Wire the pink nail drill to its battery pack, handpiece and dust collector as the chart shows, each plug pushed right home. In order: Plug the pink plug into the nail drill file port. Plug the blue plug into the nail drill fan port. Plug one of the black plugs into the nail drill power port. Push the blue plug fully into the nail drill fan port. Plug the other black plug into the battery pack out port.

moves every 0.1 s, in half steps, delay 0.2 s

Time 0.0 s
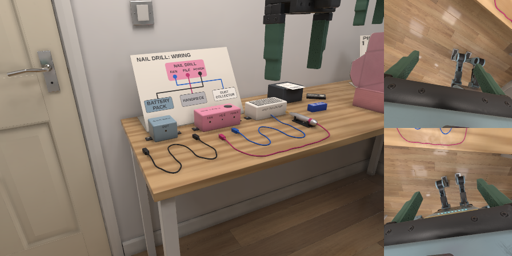C522 R603502409499600500576501565110e667484431 L540517347500600500576500565110e547481273

hold
B502500496
B507501484
B514502469
B520503455
B526503443
B529503435
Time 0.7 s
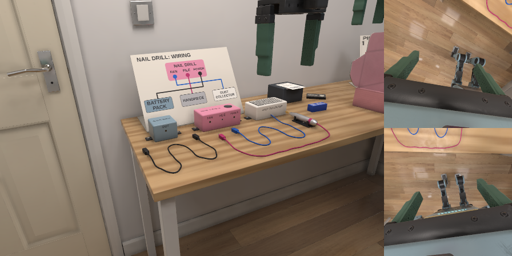C522 R606502415499600500580501559110e670484433 L539517357500600500580500560110e543481281

B531502431
B532502431
B531503432
B527503440
B522502450
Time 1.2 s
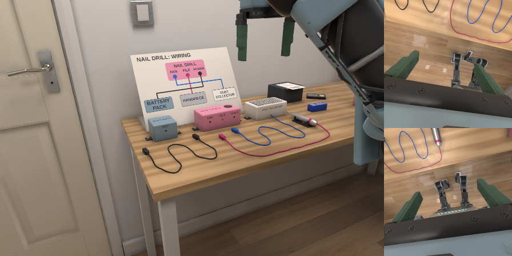C522 R621502440499600500593501537110e687484441 L541517401500600500593500537110e527481324

B516502462
B510501476
B504500491
hold
hold
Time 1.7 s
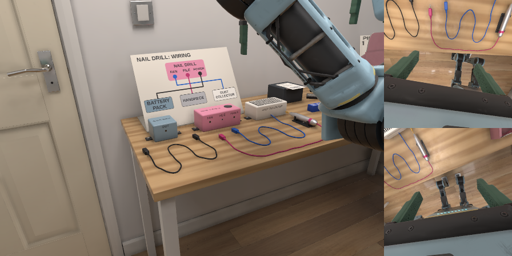C522 R633502452499600500597501523110e700484443 L548517426500600499597500523110e522481356

hold
hold
hold
hold
L500502500500500500460
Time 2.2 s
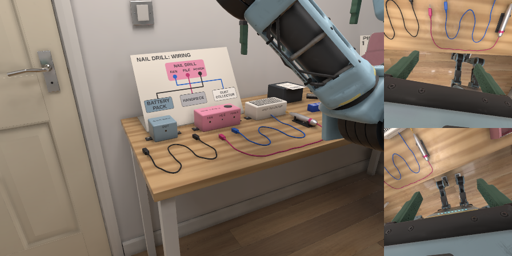C522 R633502452499600500597501523110e700484443 L548517425500600500597500523110e522481356

L495512503500498500460
L487526506500498500460
L476548509500496500460
L465566514500492500460
L460578518500490500462
L458584519501490502500
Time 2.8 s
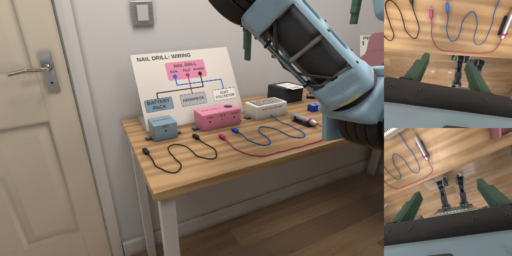C522 R633502451499600500597501523110e700484443 L546523426500600500597500525064e520484356

L456586518501492502500
L456586518500492500500
L458586519500490500500
L458586519500490500500
L459584517502492499500
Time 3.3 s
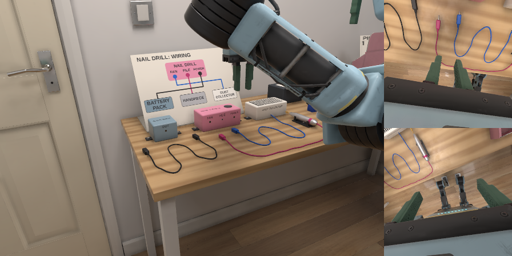C522 R633502451499600500597501523110e700484443 L534546431500600499594500533026e512493358

L461582516503494501500
L467576515
L475566512
L482546508500500500500
L489528505
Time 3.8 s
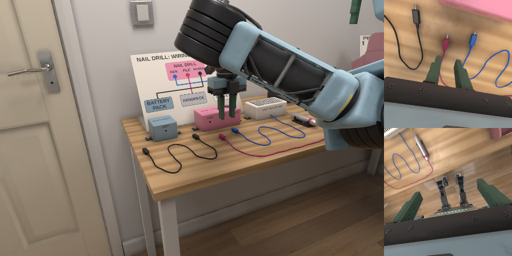C522 R633502451499600500597501523110e700484443 L523569436500600500592500540026e507502362

L496514502
hold
hold
hold
L500508500
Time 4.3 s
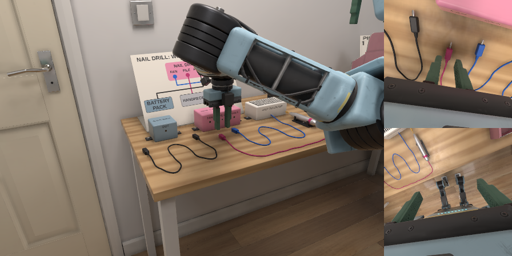C522 R633502451499600500597501523110e700484443 L521576437500600500592500540026e506504364

L500518500
L501530502
L499536503500498500500
L500532500
L501522502
L500512500
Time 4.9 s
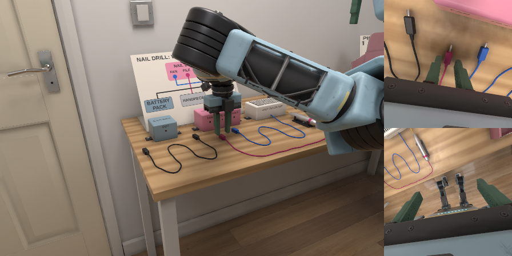C522 R633502452499600500597501523110e700484443 L521582437500600500592500540026e506506365

hold
hold
L500498500500500500474
hold
hold
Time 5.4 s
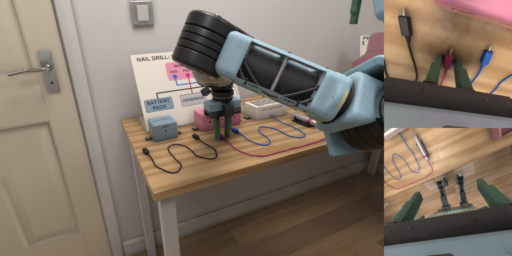C522 R633502451499600500597501523110e700484443 L521585437500600500591500540026e506507366

hold
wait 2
L507500510
L515500522
L522500534
L529500539
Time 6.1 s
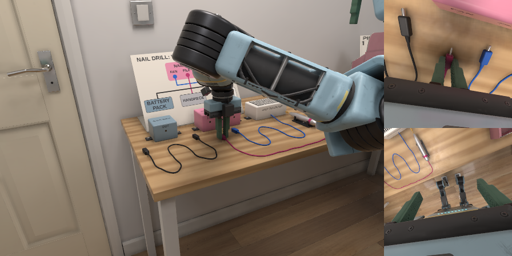C522 R633502451499600500597501523110e700484443 L521585438500600500591500540013e506506367

L532500536
L534500526
L531498519
L526498514
L517496508
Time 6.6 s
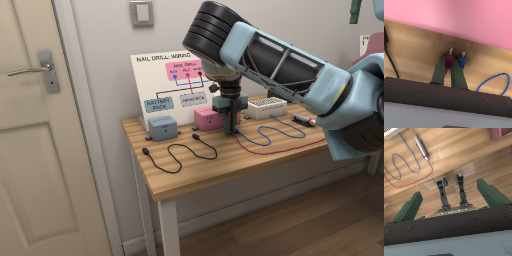C522 R633502452499600500597501523110e700484443 L529585447500600499591501541013e511502378

L505496502
hold
hold
hold
L497492499
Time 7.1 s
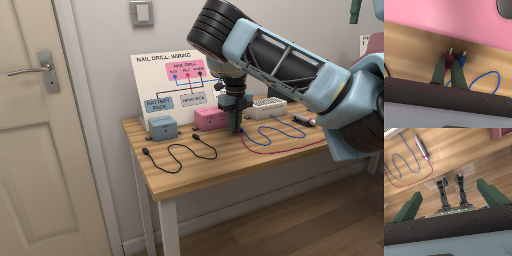C522 R633502452499600500597501523110e700484443 L533584449500600500591500541013e513501381

L497482499
L492474502
L487470506
L483476510
L484486512
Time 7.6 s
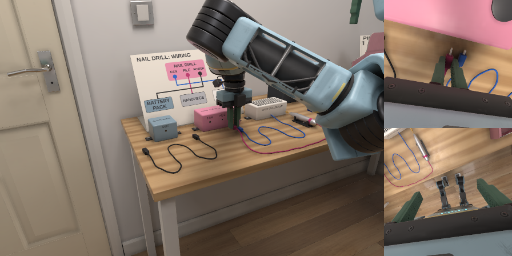C522 R633502451499600500597501523110e700484443 L531580449500600500591500541013e513500379

L490496511
L493502510
hold
hold
hold
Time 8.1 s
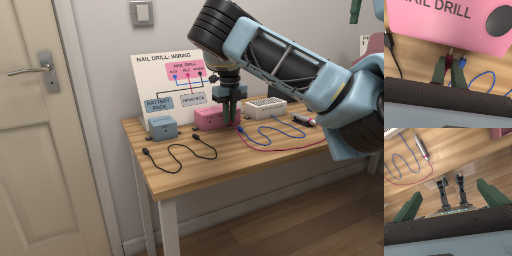C522 R633502452499600500597501523110e700484443 L528578452500600499591500540013e513500380

L495500503
L487500506
L489502510
L492502512
L493500514
L494500516
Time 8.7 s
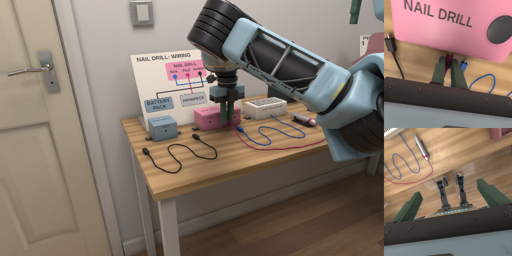C522 R633502451499600500597501523110e700484443 L526578454500600500591500540013e513501381

L492500521
L490500522
hold
hold
L499500503
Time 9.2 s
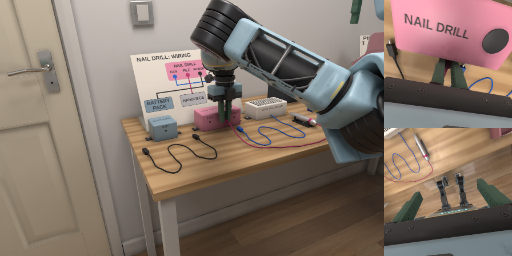C522 R633502451499600501597501523110e700484443 L525578457500600498591500541013e514501385

L501500497
hold
hold
hold
L501500497500500500513
hold
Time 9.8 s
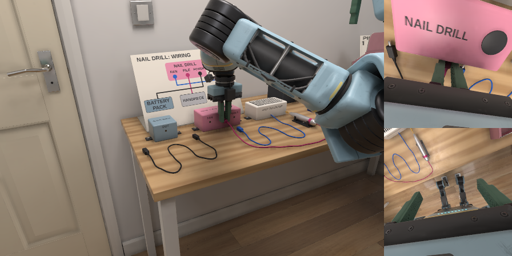C522 R633502452499600500597501523110e700484443 L525578457500600500591500541013e514501384

hold
hold
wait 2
L502490499
L505480497
L516476492500502500500
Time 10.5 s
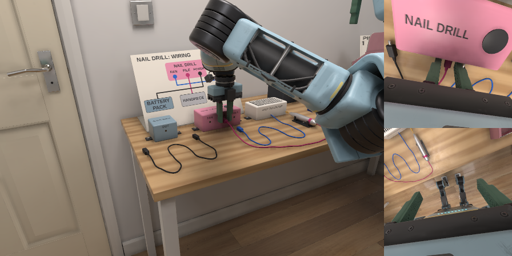C522 R633502452499600500597501523110e700484443 L525578456500600500591500541026e514501384

L530482488
L547496487500504500500
L553512486500506500500
L543516489500506500500
L528510494
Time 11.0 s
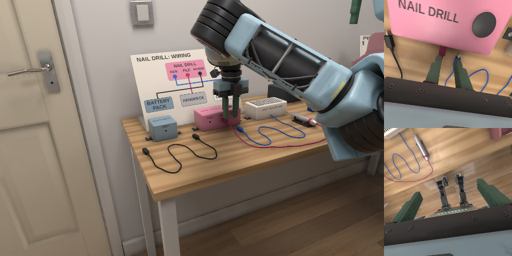C522 R633502451499600500597501523110e700484443 L531574454500600500592500539026e515498382

L514506496499502498500
L504502498
hold
hold
L500508500
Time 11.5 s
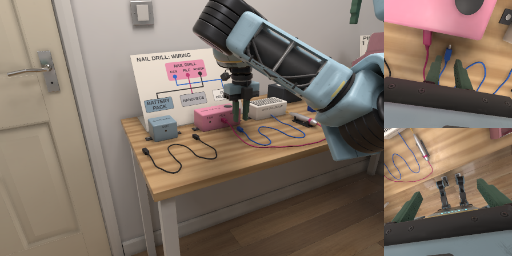C522 R633502452499600500597501523110e700484443 L538576452500600500593500536026e516498383

L500518500
L500530500
L500538500
L500534500
L500522500
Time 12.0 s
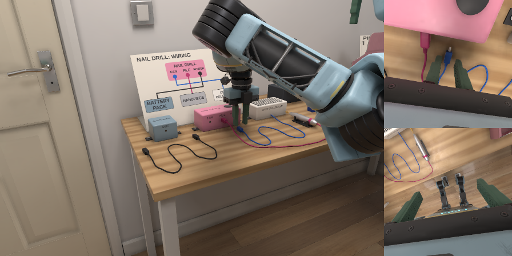C522 R633502451499600500597501523110e700484443 L538581452500600499593500536026e516499384

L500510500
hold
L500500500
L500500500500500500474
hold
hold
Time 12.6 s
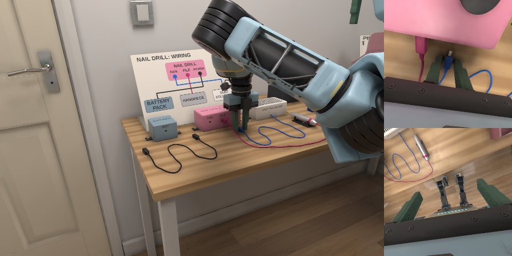C522 R633502452499600500597501523110e700484443 L538585452500600500593500536026e515501386

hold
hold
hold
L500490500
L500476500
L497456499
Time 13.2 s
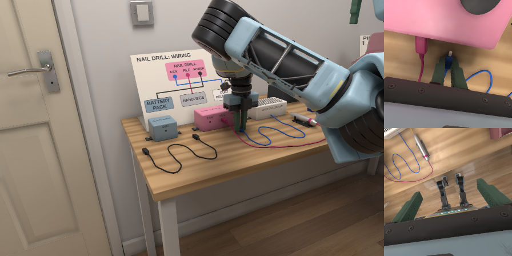C522 R633502452499600500597501523110e700484443 L538585452500600499593500536013e515501386

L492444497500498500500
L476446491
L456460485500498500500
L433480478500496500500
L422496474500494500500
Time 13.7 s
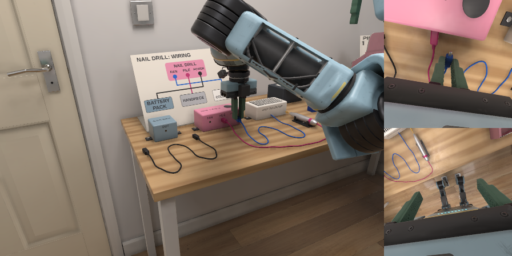C522 R633502452499600500597501523110e700484443 L534573451500600500593500537013e515498381

L431508479
L448516489498496501500
L468524502
L485528509
L493522510
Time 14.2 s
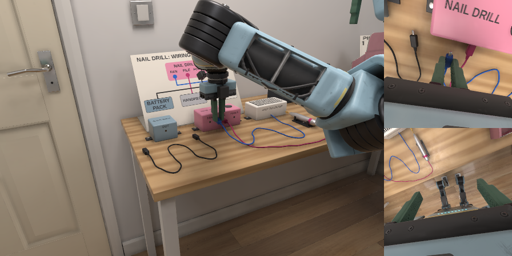C522 R633502451499600500597501523110e700484443 L517573446501600499591500541013e509502372

L499514507
L500506504
hold
hold
L497500499494500496500
L496498500486502493500
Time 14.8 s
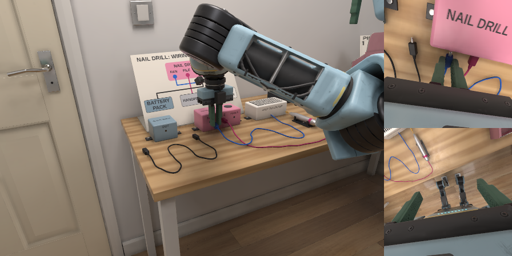C522 R633502452499600500597501523110e700484443 L516578448500600499591500541013e509504374

L496498502479502492500
L496498502476502491500
L496498500479502492500
L496496500483500492500
L497498503491500495500
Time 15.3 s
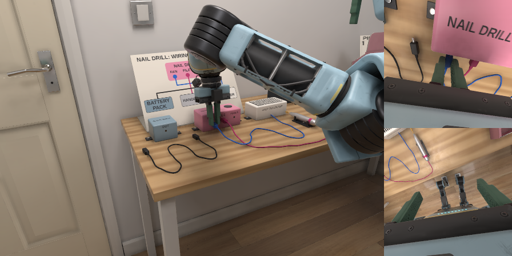C522 R633502452499600500597501523110e700484443 L515577448506599485592500540013e511504382

L498500505
L497500508
L496500511
L495500513
L493500514
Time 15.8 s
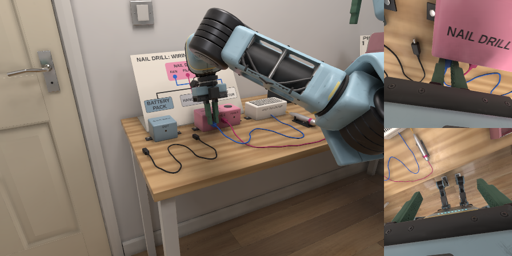C522 R633502451499600500597501523110e700484443 L514577449510597478592500539013e513505387

L495500513
hold
L498500505
L499500503
hold
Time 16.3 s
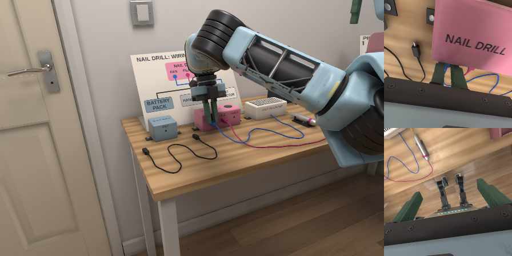C522 R633502451499600500597501523110e700484443 L513577451510597476592500539013e514506390

L499500503
hold
hold
L499500503501500502510
L499500503501500502508
hold
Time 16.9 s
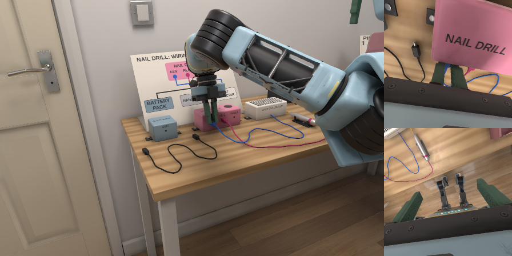C522 R633502451499600500597501523110e700484443 L513577451510597477592500539013e514506389

hold
L500500500504500500500
L500502500511500504500
L499504498517500508500
L501504497522498510500
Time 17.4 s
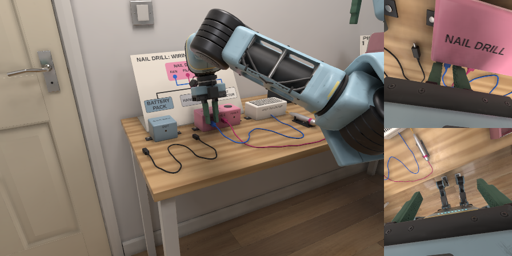C522 R633502452499600500597501523110e700484443 L513577451509598480592500539021e514506388

L501502497524498509500
L499502498521500508500
L500502500514500507500
hold
hold
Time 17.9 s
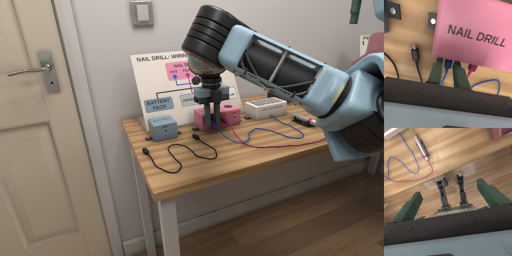C522 R633502451499600500597501523110e700484443 L513578451501600499592500540021e510504378

hold
L502500499500500500479
hold
hold
hold
hold
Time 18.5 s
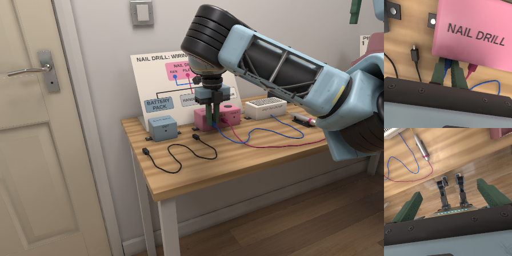C522 R633502451499600500597501523110e700484443 L514578451500600500592500540013e510504376

hold
L498500505
L496500511499502498500
L493500514
L491500519
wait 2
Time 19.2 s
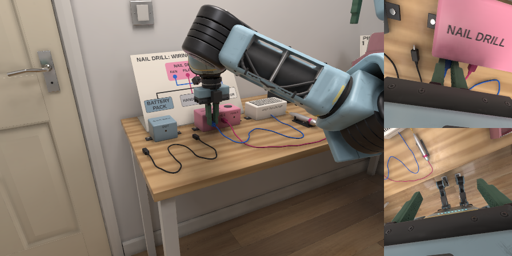C522 R633502451499600501597501523110e700484443 L513578451501600498592500539013e510504378

L498500505
L500500500
L502500499
hold
L500500500
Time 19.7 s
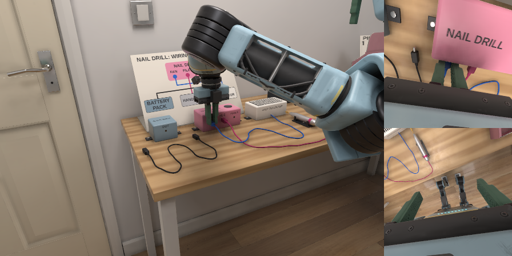C522 R633502452499600500597501523110e700484443 L513578452500600499592500540013e510504378

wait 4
L501500497
hold
hold
L501500497500500500513
hold
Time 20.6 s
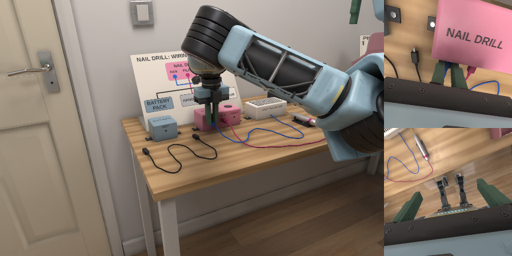C522 R633502452499600500597501523110e700484443 L513578452500600500592500539013e510504377

hold
hold
hold
hold
L500500500500500500474
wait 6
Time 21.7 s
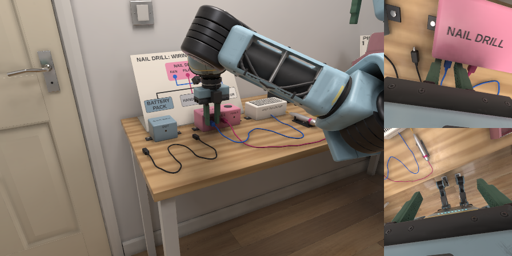C522 R633502452499600500597501523110e700484443 L513578452500600500592500539025e510504377

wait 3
L499500503
L496500506
L495500509
L494500511
hold
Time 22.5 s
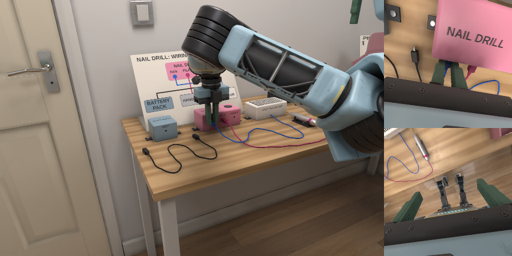C522 R633502451499600500597501523110e700484443 L513578451501600499592500539013e510504378

hold
L497500503
L499500498
L501500497
hold
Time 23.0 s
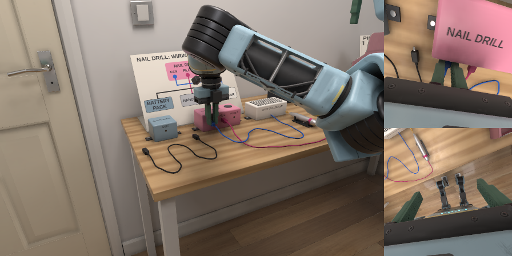C522 R633502451499600500597501523110e700484443 L513578452501600499592500539013e510504378

hold
L501500497
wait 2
L501500497498500501513
hold
L501500497
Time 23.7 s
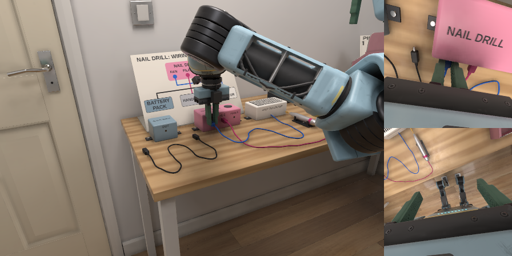C522 R633502452499600500597501523110e700484443 L513578451500600500592500540013e509504377

hold
hold
hold
L499488498
L497476493
L481470482502492499500
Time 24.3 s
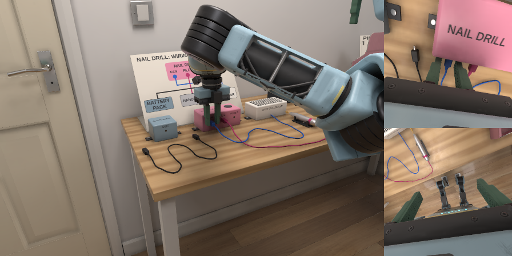C522 R633502452499600500597501523110e700484443 L513578451500600499592500540026e510504377

L462474471500486500500
L445492462500482500500
L439514458500482500500
L452522467
L472518482500496500500
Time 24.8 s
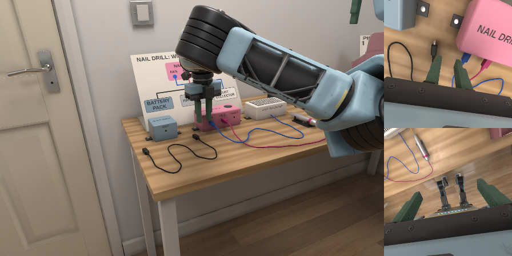C522 R633502451499600500597501523110e700484443 L506572445500600500588500548026e507505369

L488510492
hold
hold
hold
hold
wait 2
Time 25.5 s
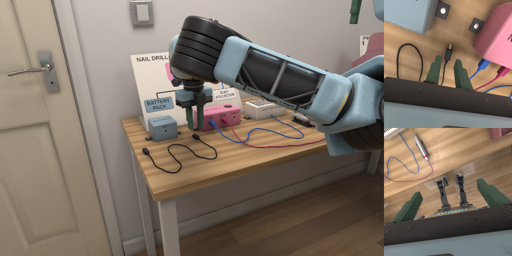C522 R633502452499600500597501523110e700484443 L499576440500600500585500552026e505509364

hold
L501508502
L501518502
L500530500
L499538498
L500534500
L500522500
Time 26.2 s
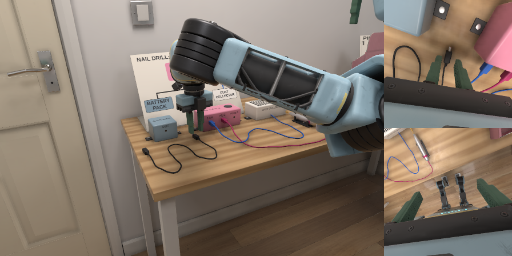C522 R633502452499600500597501523110e700484443 L499581440500600500585500552026e504510365

L500510500
hold
hold
L500500500498500501474
hold
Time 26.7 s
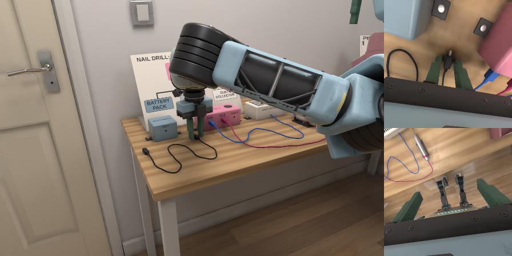C522 R633502451499600500597501523110e700484443 L499585440500600500585500552026e504511366

hold
hold
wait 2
L500488500
L501474502
L503456503
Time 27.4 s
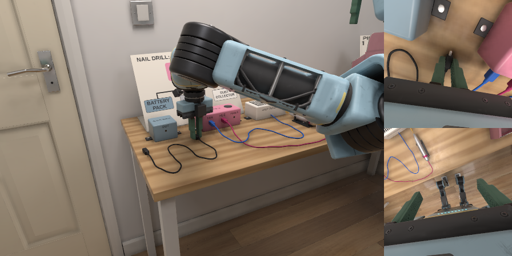C522 R633502452499600500597501523110e700484443 L499585440500600499585500552013e504511366

L508444503
L526448508500502500500
L547460516500504500500
L566480524500506500500
L584494529499508498500
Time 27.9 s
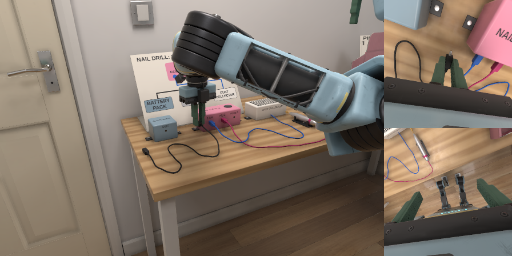C522 R633502451499600500597501523110e700484443 L503573442500600500586500551013e506507365

L591500530499508498500
L592500532500508500500
L590500533500510500500
L585504531501508497500
L568510528501506497500
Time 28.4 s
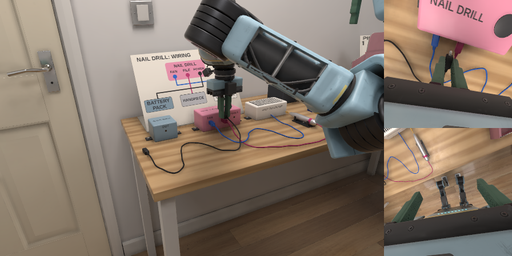C522 R633502451499600500597501523110e700484443 L526571450499600499589501545013e512499375

L547516525500506500500e514504535
L523524520e501518526
L503528516e495522518
L496522511
L498514505502500499500
